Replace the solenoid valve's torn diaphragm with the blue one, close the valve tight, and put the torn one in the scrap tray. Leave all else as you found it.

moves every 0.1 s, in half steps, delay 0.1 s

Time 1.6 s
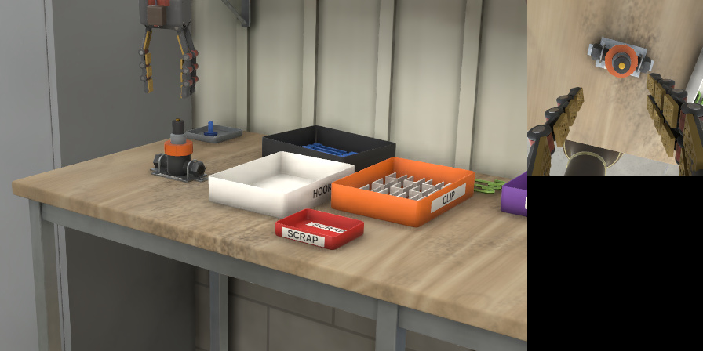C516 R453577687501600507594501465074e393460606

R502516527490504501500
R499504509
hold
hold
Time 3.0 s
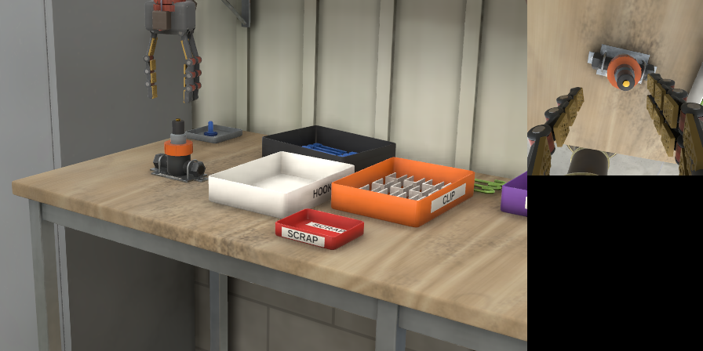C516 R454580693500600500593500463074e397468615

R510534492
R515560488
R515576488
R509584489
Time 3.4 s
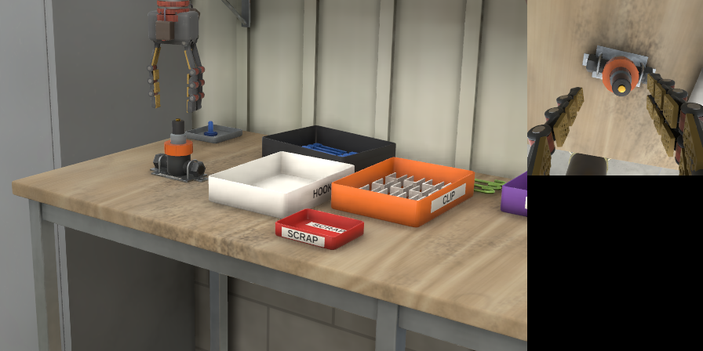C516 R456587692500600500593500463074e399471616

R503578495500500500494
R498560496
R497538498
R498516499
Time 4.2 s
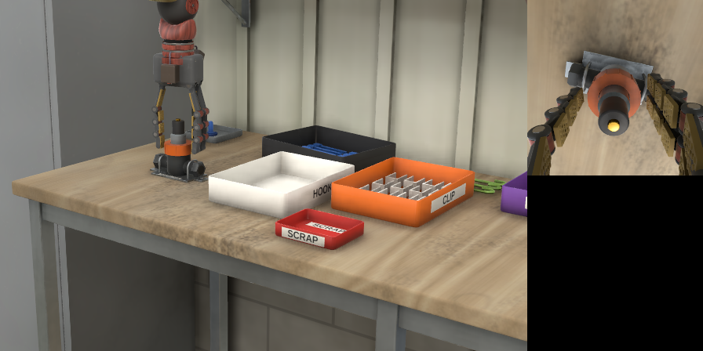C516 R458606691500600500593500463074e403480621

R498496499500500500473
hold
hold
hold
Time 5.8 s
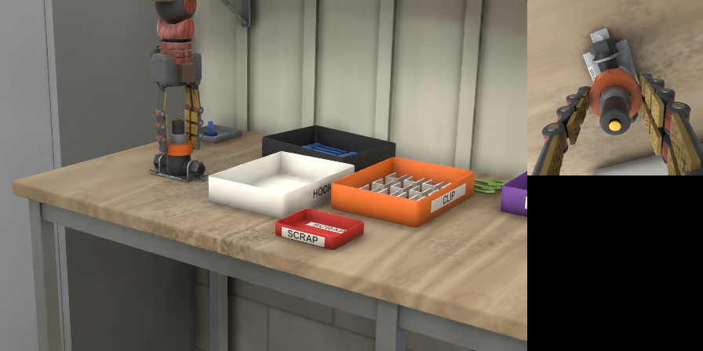C516 R457606691501600500573500569055e403479621

R504498498501380503500
R503498499500380500500
R503498499500380500500
R503498499500378500500
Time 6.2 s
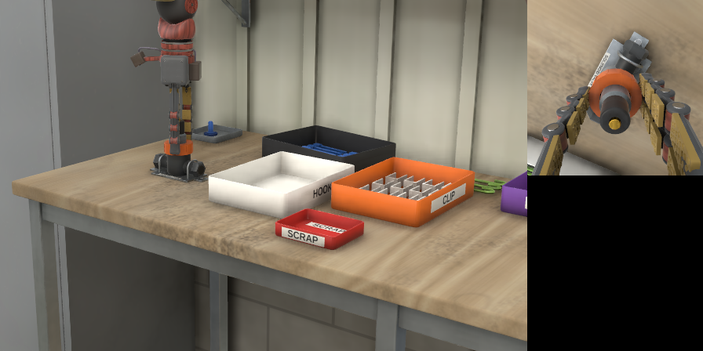C516 R457605691500600500498500600055e403480621

R503498499502378501500
R503498499502380501500
R502500501502380501500
R502500501502380501500
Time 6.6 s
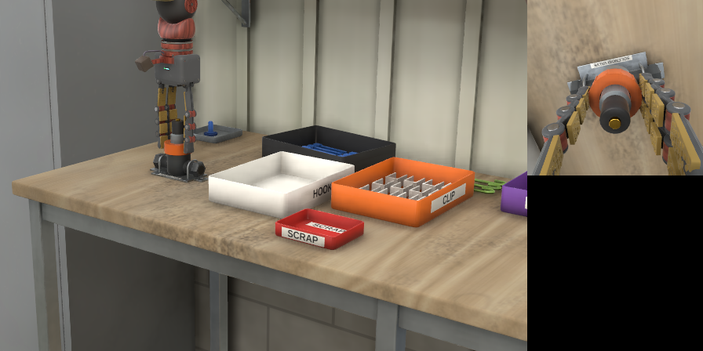C516 R457605691500600499424501565055e403480621

R502500501502380501500
R502500501502380504500
R502500501502380504500
R501500503501380503500
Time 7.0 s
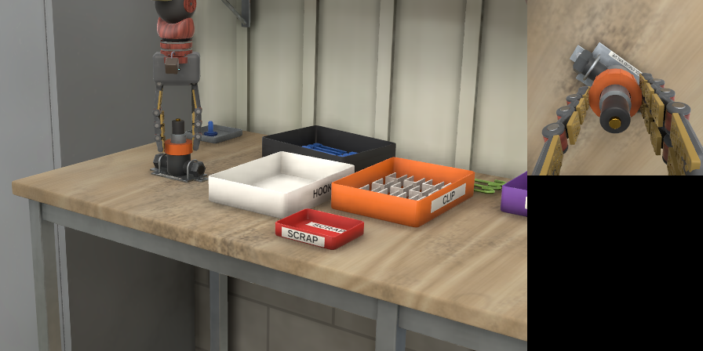C516 R458605690501600499401501488056e403480621

R499500502501380503500
R499500502501380503500
R499500502501380503500
R499500502499380502500
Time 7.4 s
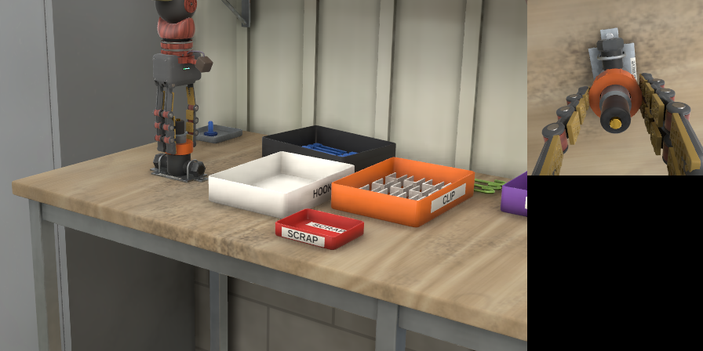C516 R458605691501600500443501418055e403480620

R498500499499378502500
R498500499499384502511
R498498499499410502500
R498496499500440500500
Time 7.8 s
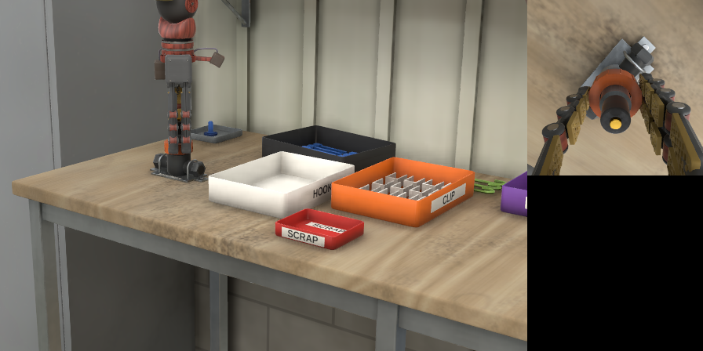C516 R458605691500600500522500402055e403480620

R498496499500470500500
R498496499500488500500
hold
hold
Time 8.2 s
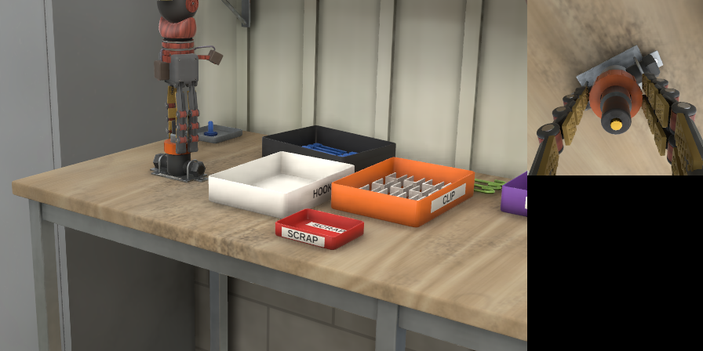C516 R458605691500600500548500412066e403480620

hold
R498496496
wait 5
R495496497
hold
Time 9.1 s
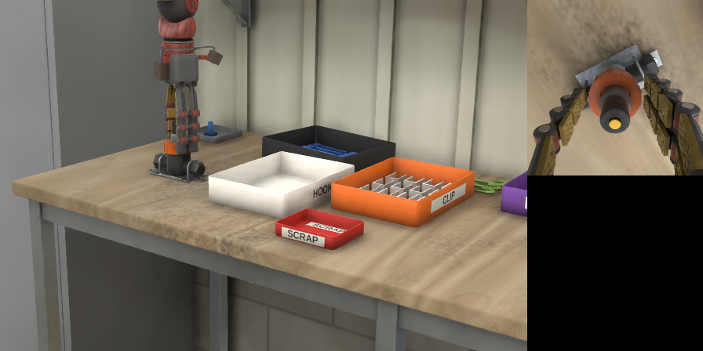C516 R458605691500600500548500412067e403480620

hold
hold
R499496497500546500500
R499496497500594500500
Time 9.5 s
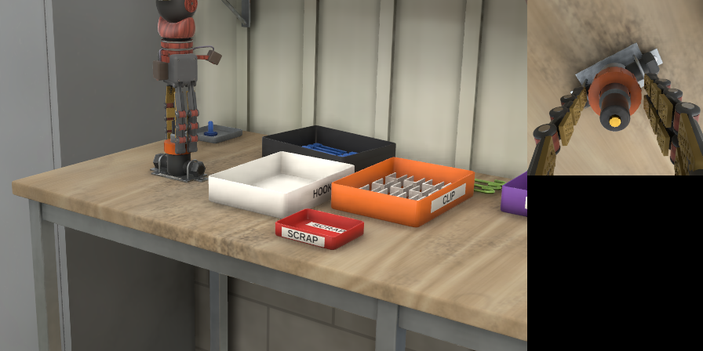C516 R457605691500600500548500412067e403479620

R498496499498618499500
R498496499498618499500
R498496499498618499500
R498496499501618498500
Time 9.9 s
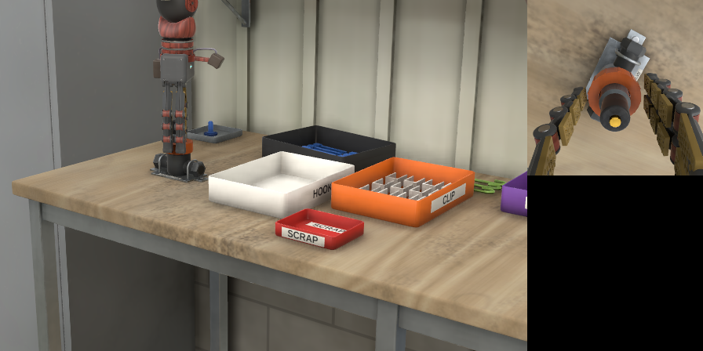C516 R457605691500600500478500403067e403480620

R498496499501618498500
R498496496498618499500
R499496497498620499500
R498496499500620500500
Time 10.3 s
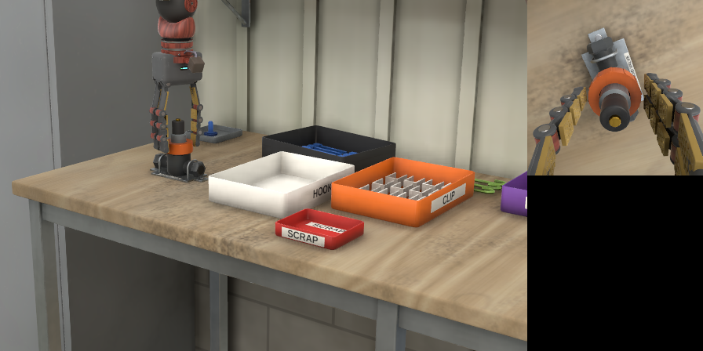C516 R457605691500600500413500451067e403480620

R498496499500618500500
R498496499500618500500
R498496499498618499500
R498496499498618499500
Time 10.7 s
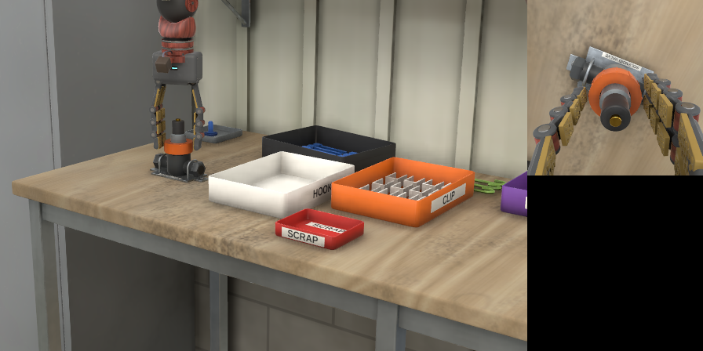C516 R457605691500600500402500522067e403480620

R499496497498618499500
R498498496501618498500
R497496498501618498500
R497496498500620500500
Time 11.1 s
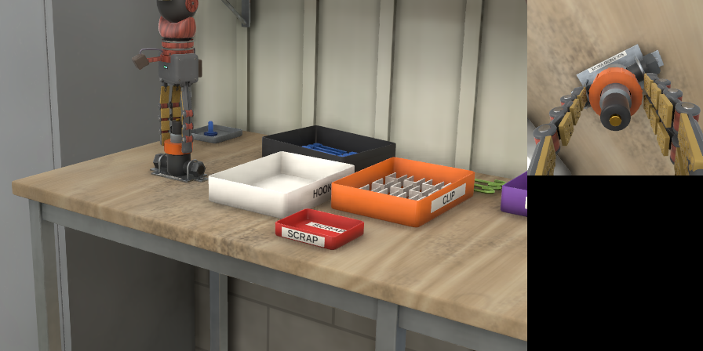C516 R458605691500600500460500592067e403480620

R498496499498620499500
R499498497498618499500
R498496499500618500500
R498496499500614500479
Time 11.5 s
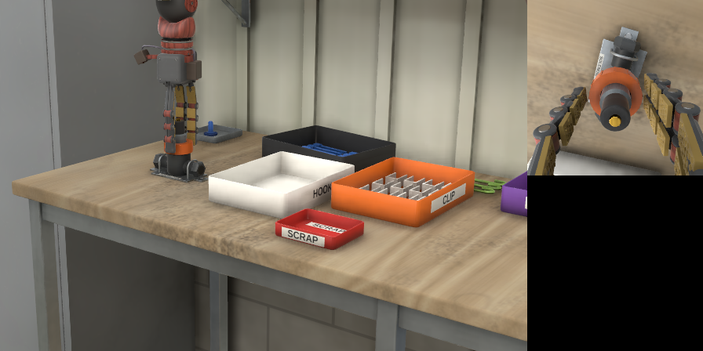C516 R457605691500600500542500591067e403480620

R498498499500588500500
R497500498501558498500
R497500498501528498500
R498498496500502500500
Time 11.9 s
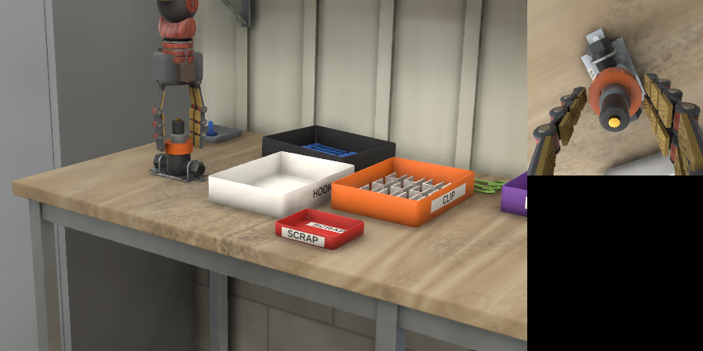C516 R457605691500600500587500549066e403480620

R499498497500454500500
R498498496500410500500
R498498496500386500500
R498498496500382500500
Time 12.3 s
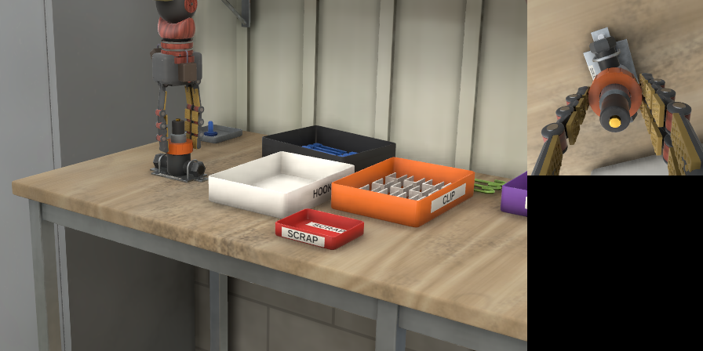C516 R457605691500600500572500570056e403480620

R498498496500382500500
R498498496499382502500
R498498496499380502500
R498498496500380500500
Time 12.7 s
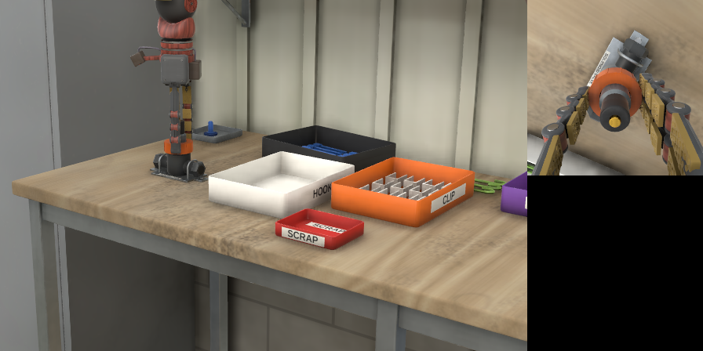C516 R457605691500600500497500600056e402480620

R498498496499382502500
R498500496499382502500
R498500496501382503500
R498500496501380503500
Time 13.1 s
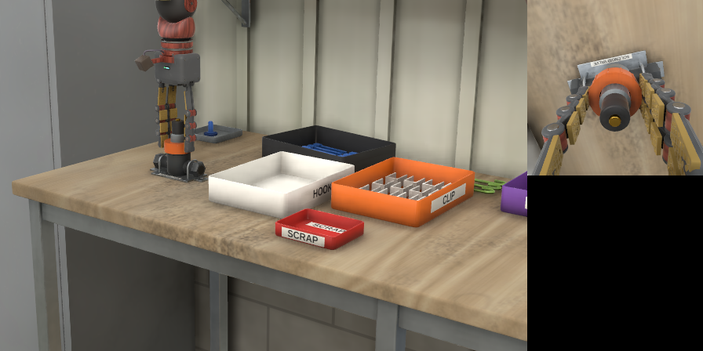C516 R458605691501600500424500565056e402480620

R498500496501380503500
R498500496501382503500
R498500496499382502500
R498500496499382502500
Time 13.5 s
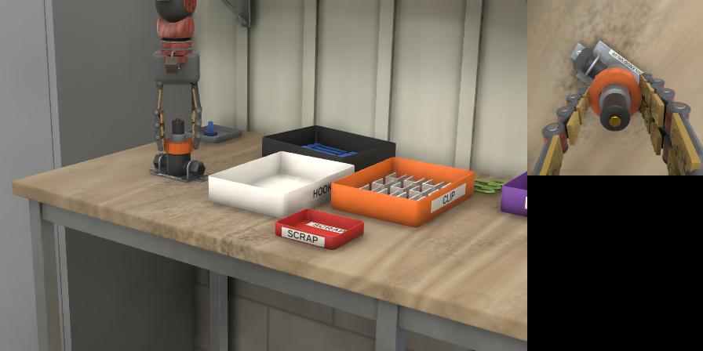C516 R457605691501600500401501487056e402480619

R498500496499380502500
R498500496499380502500
R498500496499382502500
R498502496499382502500
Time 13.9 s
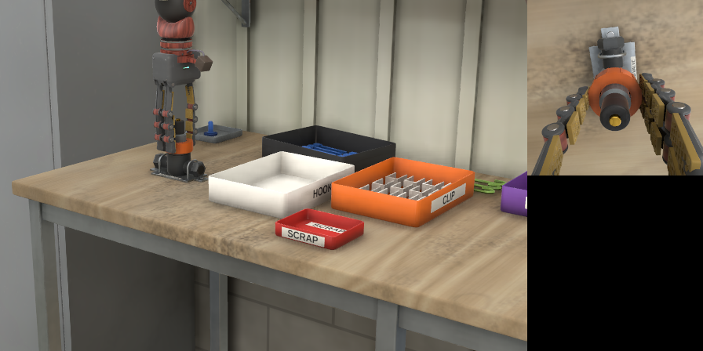C516 R457605691501600501444501417056e402480619

R498502496499382502500
R498502496499386502510
R498500496499410502500
R498498496497440501500
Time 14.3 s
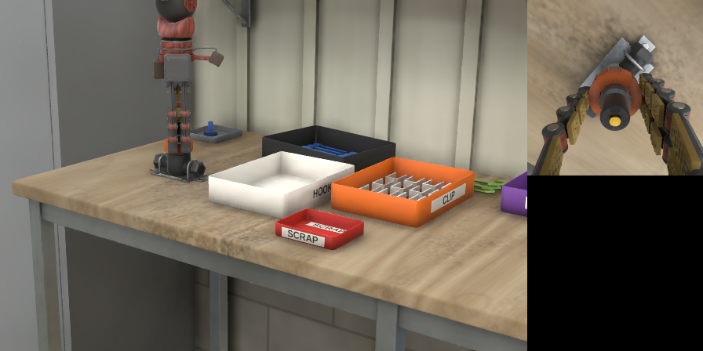C516 R457605691500600501522501402056e402480619

R498496496497472501500
hold
R498496499500500500500
Re509496512
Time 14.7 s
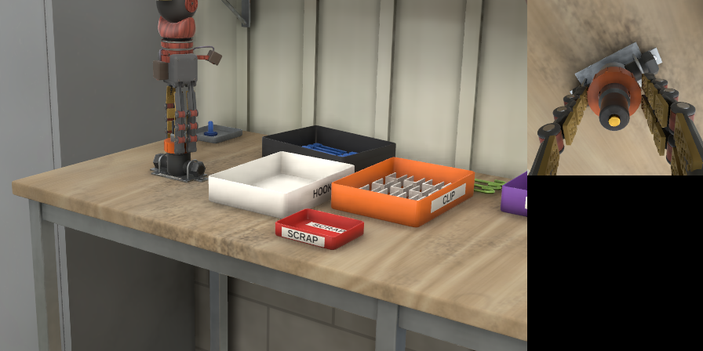C516 R457605690500600500548500412065e402480619

hold
Re509496512
Re509496512
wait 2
R499496497500546500500
R499496497499592497500
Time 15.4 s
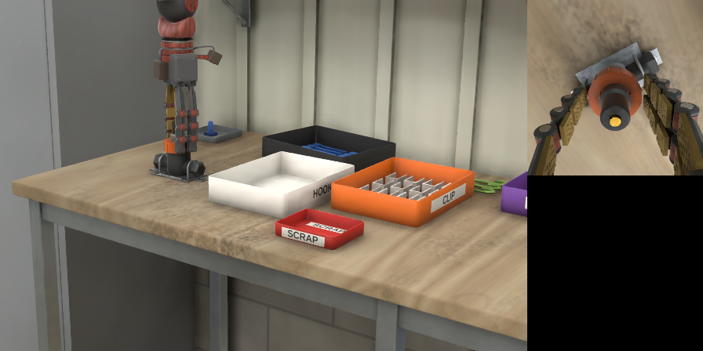C516 R457605691500600500547500412066e402481619

R499496497499616497500
R498496499500618500500
R498496499500620500500
R498496499498620499500
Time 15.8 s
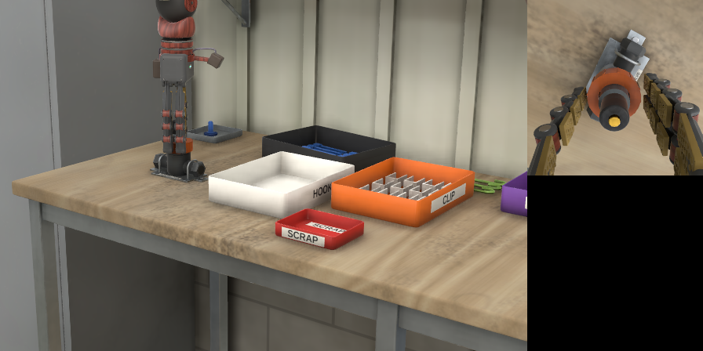C516 R457605691500600500478500402066e402480619

R498496499498618499500
R498496499501618498500
R497496498501618498500
R497496498498618499500
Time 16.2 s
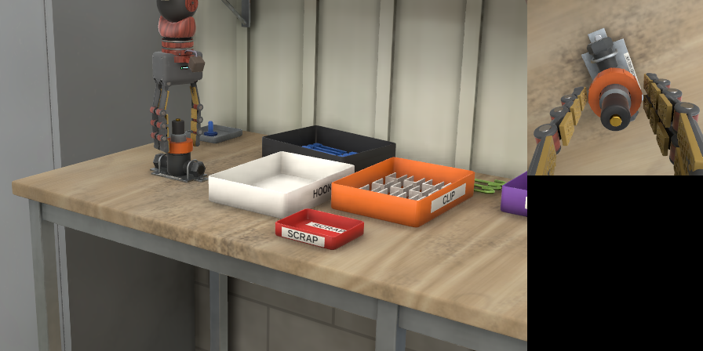C516 R458605691500600500413500451066e402481619

R498498496498618499500
R499498497500618500500
R498496499500618500500
R498496499500620500500
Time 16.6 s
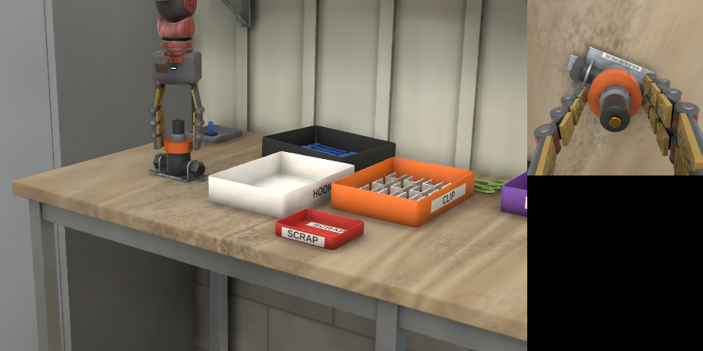C516 R457605691500600500405500532066e402481619

R498498499498620499500
R498496499498618499500
R498496499500618500500
R499496497501618498500
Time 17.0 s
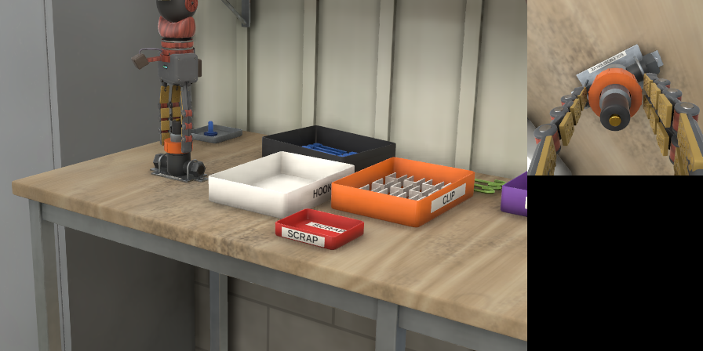C516 R457605691500600499461500592066e402481620

R498496496501618498500
R497496498498618499500
R498496499498618499500
R498498499500614500480
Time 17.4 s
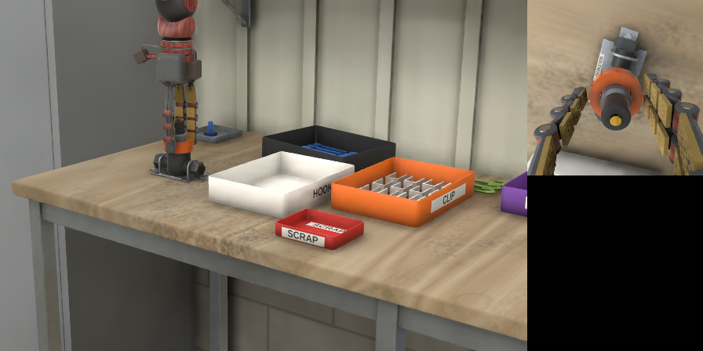C516 R457605691500600500542500591066e402481619

R498498499501590498500
R499496497500558500500
R498496499500528500500
R498496499500502500500
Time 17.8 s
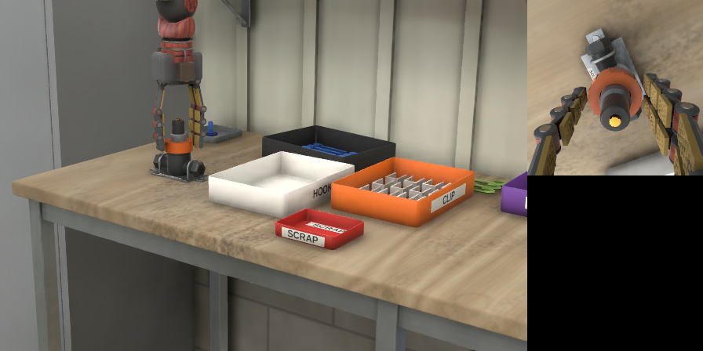C516 R457605691500600500587500549066e402481619

R497498498500456500500
R497496498500410500500
R497496498502386501500
R498496496502382501500
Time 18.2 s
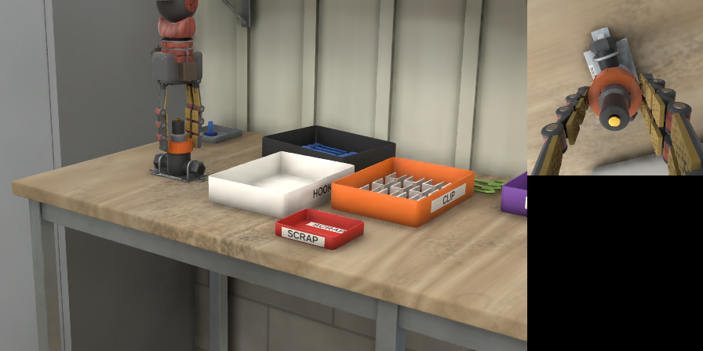C516 R458605691500600500572500569056e402481619

R498498496502382501500
R498498496502380501500
R497498498502380501500
R498498496502380501500
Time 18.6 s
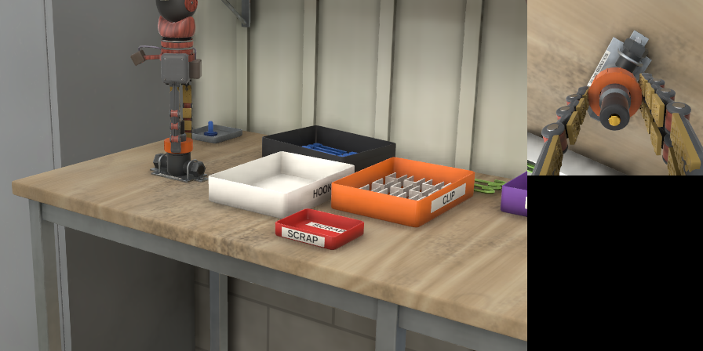C516 R458605691500600500497500600056e402481619

R498498496501382503500
R498498496501382503500
R498498496501382503500
R498498496501380503500
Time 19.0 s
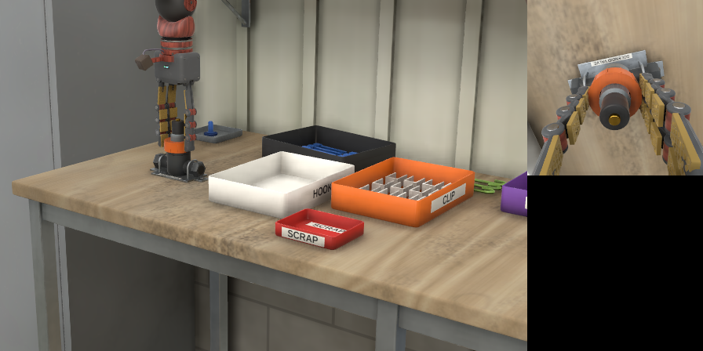C516 R458605691501600500424501565056e402481619

R498498496501380503500
R498498496500382504500
R498500496500382504500
R498500496498382503500
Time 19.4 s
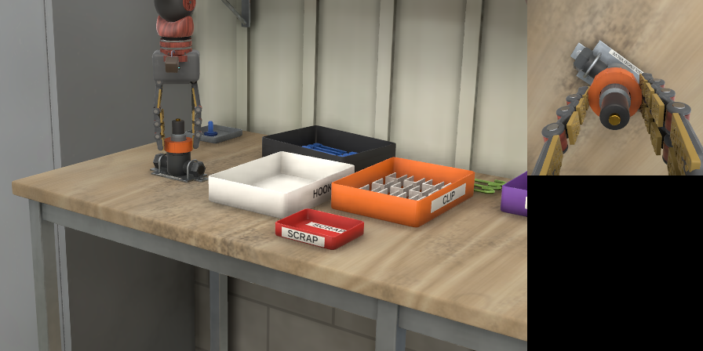C516 R457604691501600500401501487056e402481619

R499500497498382503500
R499500497498382503500
R499500497498380503500
R499500497497380501500
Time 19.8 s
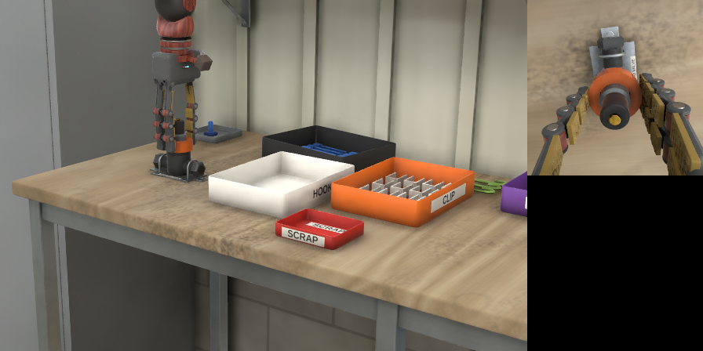C516 R457604691501600501443501418056e402481619

R499500497497382501500
R499500497497386501510
R499498497497410501500
R499496497498442499500
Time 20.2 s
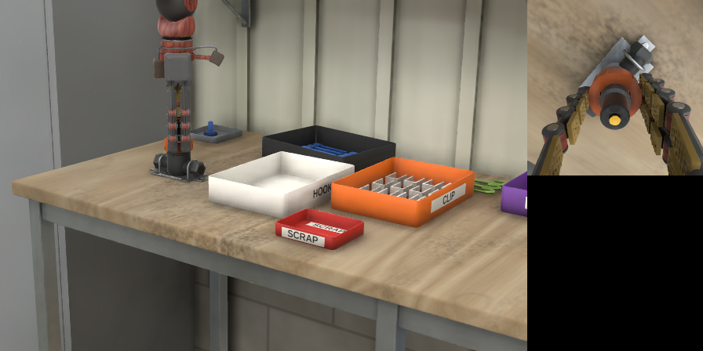C516 R457604691500600501522501402056e402481619

R499496497498472499500
hold
hold
R497494498500500500500
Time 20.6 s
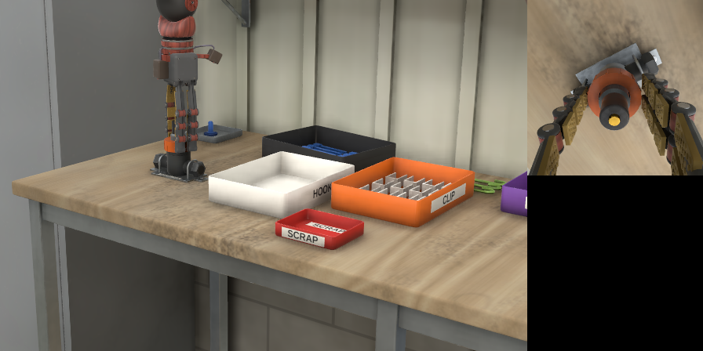C516 R458604691500600500548500412065e402481619

hold
hold
hold
R498496499500546500500
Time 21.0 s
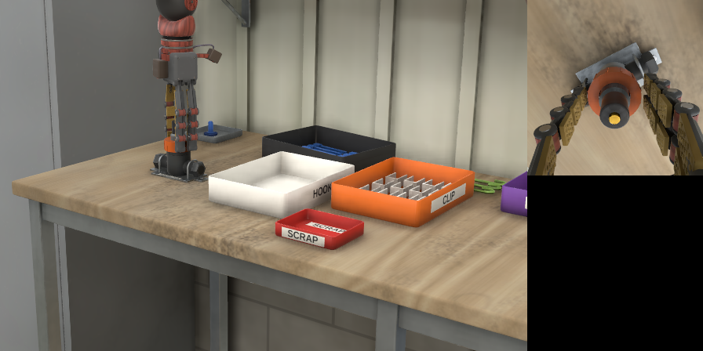C516 R457604691500600500548500412066e402481619

R498496499498594499500
R499496497498618499500
R498498499498618499500
R498496499501618498500
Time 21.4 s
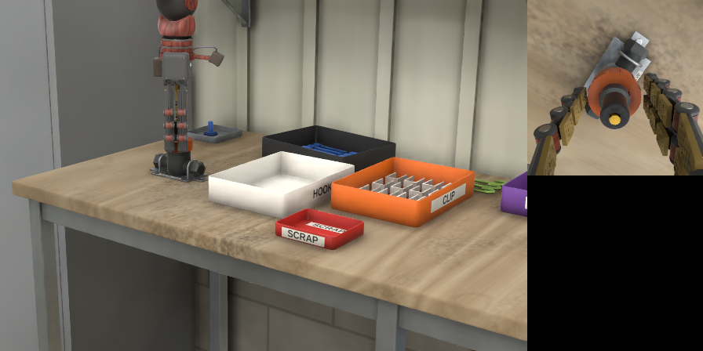C516 R457604691500600500488500401066e402481619

R498496499501618498500
R499496497500618500500
R499496497498620499500
R498496499498620499500
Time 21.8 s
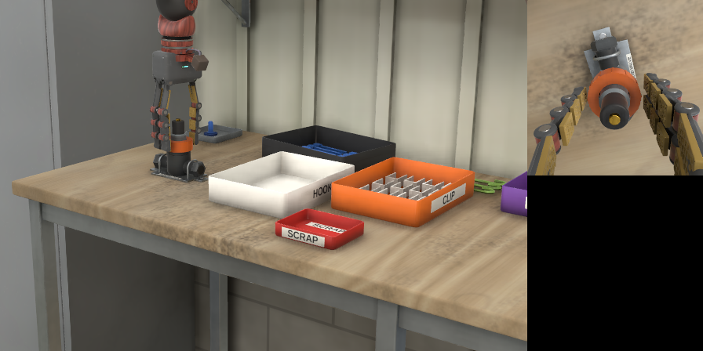C516 R457604691500600500418500442066e402481619

R498496499498618499500
R498496499500618500500
R498496499501618498500
R498496499499618497500
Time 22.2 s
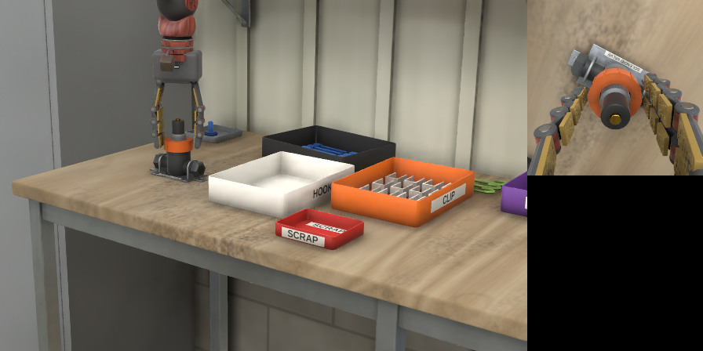C516 R458604691500600500403500522066e402481619

R498496496498618499500
R498496499500620500500
R498496499500620500500
R498496499500618500500
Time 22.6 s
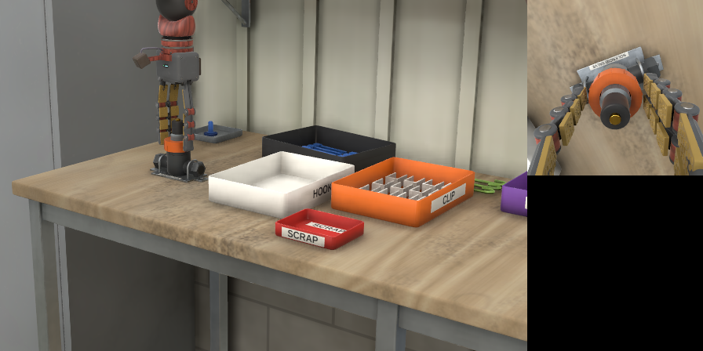C516 R457604691500600500451500587066e402481619

R498496496500618500500
R499496497498618499500
R499496497498618499500
R498498499499618497500
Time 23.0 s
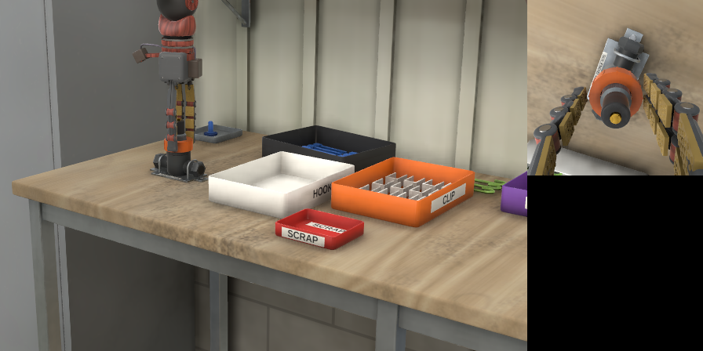C516 R458604691500600500532500595066e402481619

R497498498501618498500
R497496498501618498500
R498496499500614500480
R498498499500590500500
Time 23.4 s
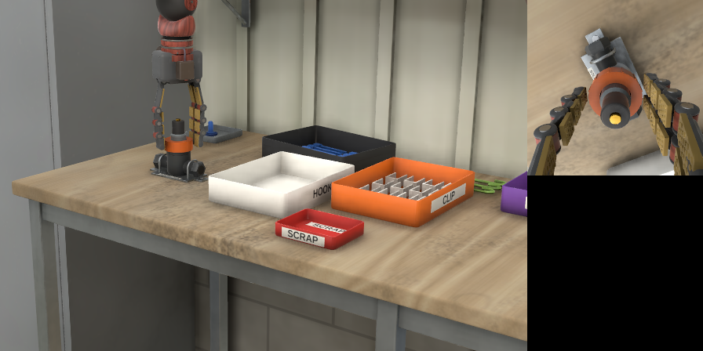C516 R457604691500600500592500540066e402481619

R498500499500558500500
R498498499500528500500
R498496499500502500500
R498496499500456500500
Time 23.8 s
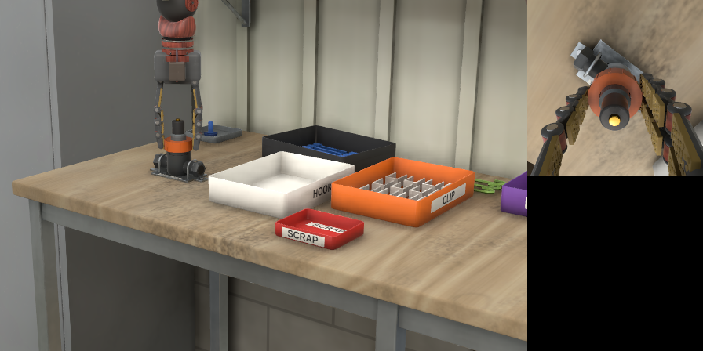C516 R458604691500600500600500505057e402481619

R498496499500410500500
R498496499500386500500
R498496499502382501500
R498496499502382501500
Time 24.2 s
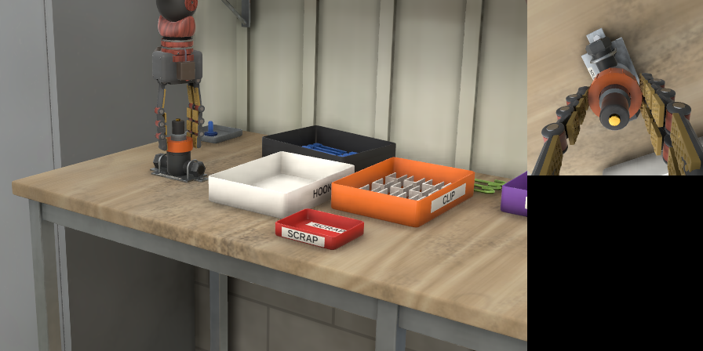C516 R458604691500600500579500561056e402481619

R498496499502380501500
R498498499502380501500
R498498499501382503500
R499498497501382503500
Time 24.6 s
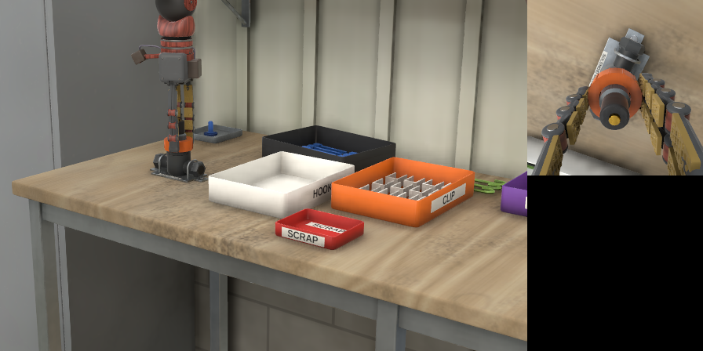C516 R457604691501600500507500600056e402481619

R499498497501382503500
R499498497501380503500
R499498497501380503500
R499498497501382503500
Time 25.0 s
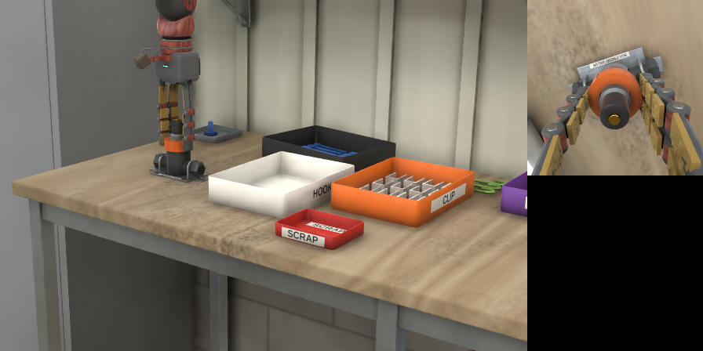C516 R457604691501600500431501572056e402481619

R499498497501382503500
R499498497501382503500
R499498497500380504500
R499500497500380504500
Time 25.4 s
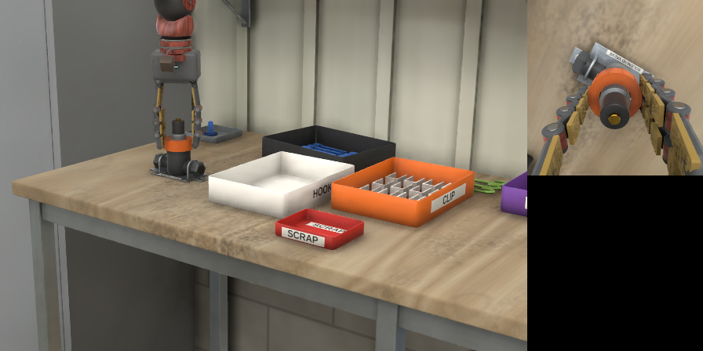C516 R457604691501600500400501497056e401481619

R499500497498382503500
R499500497498382503500
R499500497498382503500
R499500497498380503500
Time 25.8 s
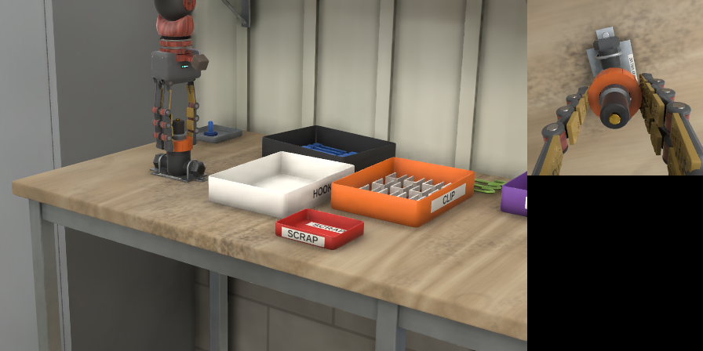C516 R457604691501600501435501424056e401481619

R498500499499380502500
R498500499500382500500
R498500499500386500500
R498494499500410500500
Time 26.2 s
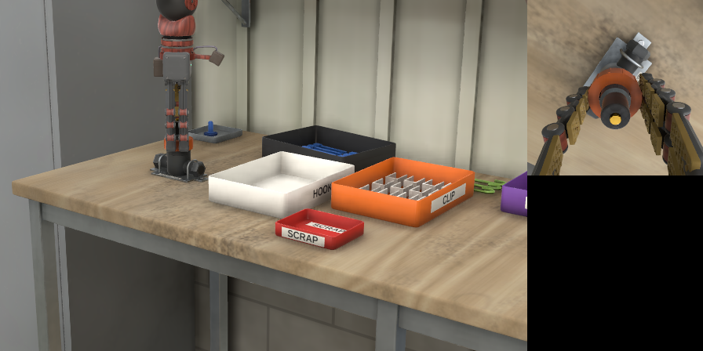C516 R458604691500600500512500401056e402482619

R498488499500442500500
R498488499500472500500
hold
R498494496
